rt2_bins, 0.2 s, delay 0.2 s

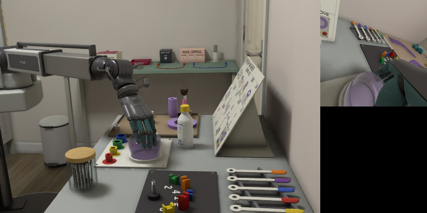R 579 -688 70, 2 1 -100, 38 -93 0, 93, tips 15 -10 122, 22 101 120, 4 99 123, -12 95 119, -28 94 102. Base. Camera 495 -1719 466, 13 95 -28, 99 -14 -4

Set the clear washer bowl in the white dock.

0 128 128 131 128 128 128 0 128 127 127 128 128 127 128 130 128 128 129 128 128 129 128 128 128 128
